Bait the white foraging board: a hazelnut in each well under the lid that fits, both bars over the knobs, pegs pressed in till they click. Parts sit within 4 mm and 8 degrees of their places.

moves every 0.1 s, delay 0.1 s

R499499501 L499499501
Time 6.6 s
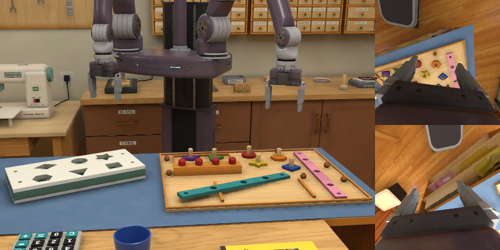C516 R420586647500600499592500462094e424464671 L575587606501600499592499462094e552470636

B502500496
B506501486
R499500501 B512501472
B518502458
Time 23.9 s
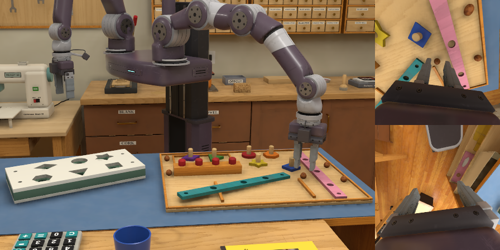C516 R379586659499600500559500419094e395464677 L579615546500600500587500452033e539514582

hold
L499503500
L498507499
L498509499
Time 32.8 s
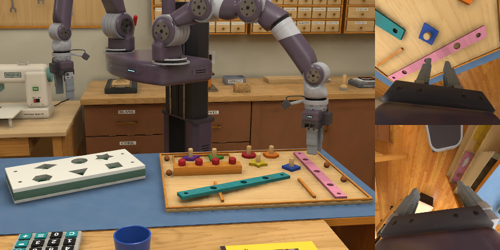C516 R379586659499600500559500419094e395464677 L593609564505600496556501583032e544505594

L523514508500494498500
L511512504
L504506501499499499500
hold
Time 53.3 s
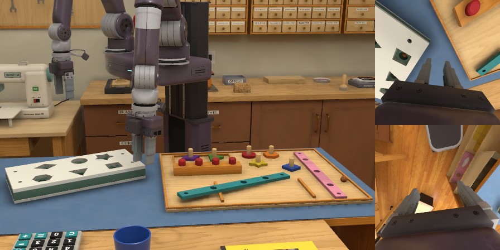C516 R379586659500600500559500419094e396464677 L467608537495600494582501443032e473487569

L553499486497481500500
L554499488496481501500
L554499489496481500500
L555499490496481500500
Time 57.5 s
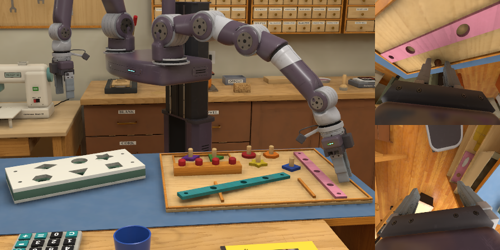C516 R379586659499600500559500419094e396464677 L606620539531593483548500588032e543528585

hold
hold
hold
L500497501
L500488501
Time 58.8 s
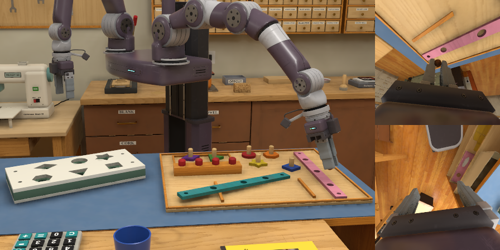C516 R379586659499600500559500419094e396464677 L589606524528593478561500579017e534511577

L451498469499511500500
L451499471499511500500
L450499472500511501500
L448500474500512501500
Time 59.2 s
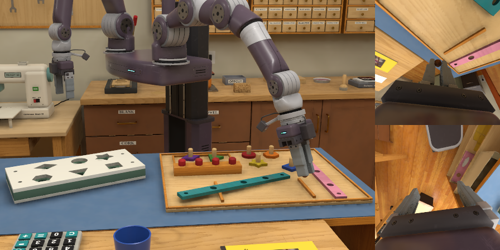C516 R379586659499600500559500419094e396464677 L568605510525593473574500568017e523508570

L448499476500512500500
L448499479500511500500
L447499481500511501500
L445499483500511501500
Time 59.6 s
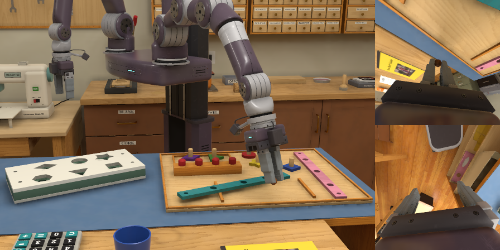C516 R379586659499600500559500419094e396464677 L548606500521593471583499556017e512507565

L445499485500511501500
L445499488500511501500
L444498491499511501500
L444498494499511501500
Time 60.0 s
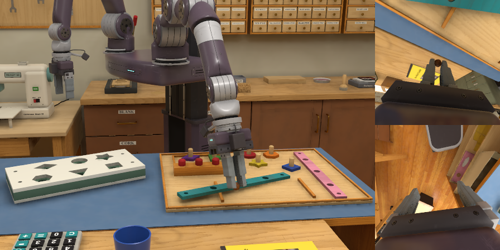C516 R379586659499600500559500419094e396464677 L521606492514594468592500539017e500506561

L444499496500511500500
L444499499500511500500
L443499502500511501500
L443499505500511501500
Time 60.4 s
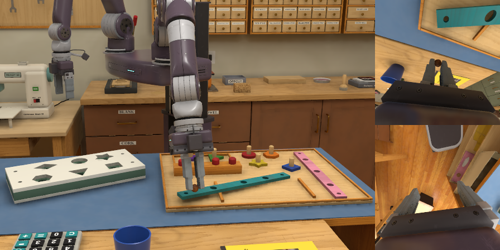C516 R379586659499600500559500419094e396464677 L496606489509593465597499524017e487504560

L444499507500511501500
L445499510500512501500
L445498512500512500500
L445498514500511500500
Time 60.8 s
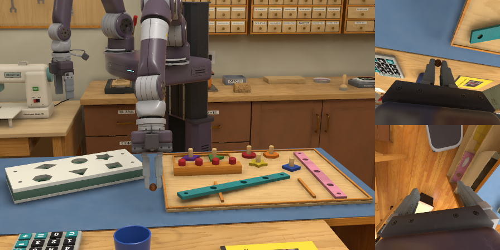C516 R379586659499600500559500419094e396464677 L474606491503593465600500509017e474502560

L445499517501511501500
L446499519500511501500
L447499521500511501500
L448499523500511501500
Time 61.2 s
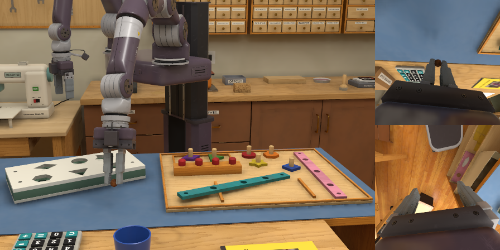C516 R379586659499600500559500419094e396464677 L447606498497594465600500490017e461500564

L448499525500511500500
L450499526500511500500
L450499528501511501500
L451500530501511501500
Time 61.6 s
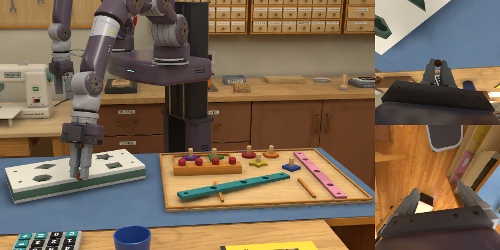C516 R379586659499600500559500419094e396464677 L427606507492593465597499476017e449500569

L453502531500511500500
L457505529500510500500
L463508526500509501500
L476513518500506501500
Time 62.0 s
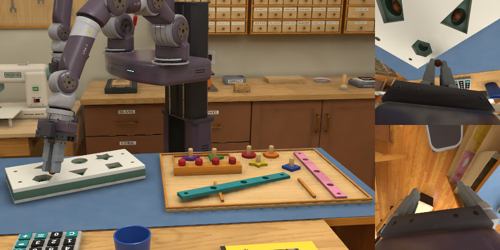C516 R379586659499600500559500419094e396464677 L403607521486594468591499459017e438500576

L489514509500503501500
L497509504
hold
hold
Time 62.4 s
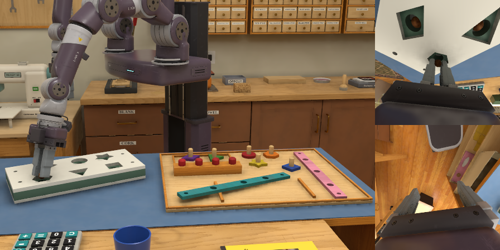C516 R379586659499600500559500419094e396464677 L396612526484594469589500454017e434505578

hold
hold
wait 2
L502499501
hold
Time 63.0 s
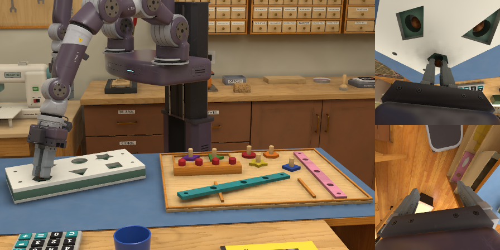C516 R379586659499600500559500419094e396464677 L396613526483594469589500454017e434505577

hold
hold
L500498502
L499498502501501499500
hold
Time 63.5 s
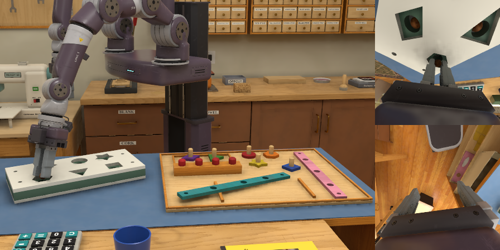C516 R379586659499600500559500419094e396464677 L397613526483594469589500454017e434505578

L500499501500500500500
hold
hold
L501498502500500500517
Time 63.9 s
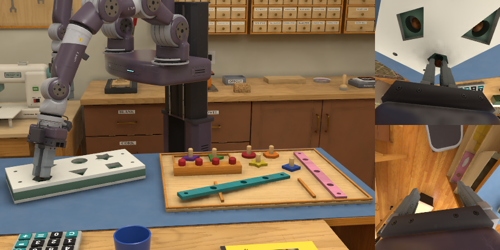C516 R379586659499600500559500419094e396464677 L396612526484594470588500453017e434505577

hold
hold
hold
L501498501
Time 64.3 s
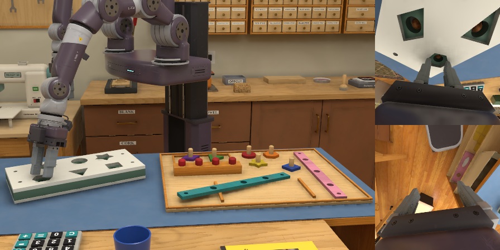C516 R379586659499600500559500419094e396464677 L396612526484594470588500453034e434504578

L507493502
L515487503501500500500
Re499500501 L528488506502499499500e512479495
L540492509503499498500
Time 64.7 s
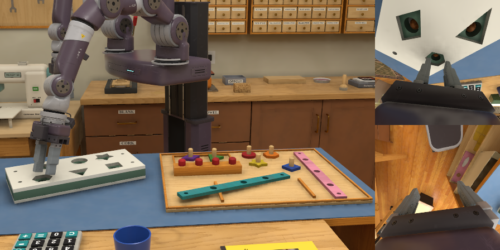C516 R379586659500600500559500419094e396464677 L400610526484594470588500453034e436501577

L548495512504499498500
L551498515505499498500
L552499517505499497500
L551499518506499496500
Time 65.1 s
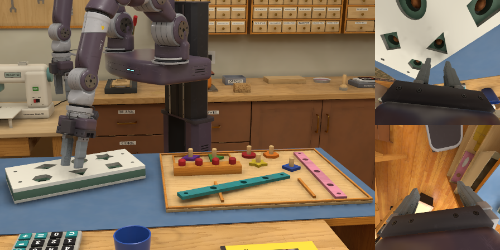C516 R379586659500600500559500419094e396464677 L419608531486596475589501455034e445492575

L551499521507499496500
L551500523508499496500
L550500525508499496500
L549500528508499496500
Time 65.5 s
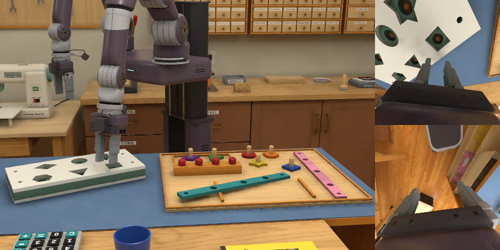C516 R379586659500600500559500419094e396464677 L441608539492598484590500456034e456487573

L548500531508499496500
L547500532507499496500
L545500534507499496500
L544500536506499497500
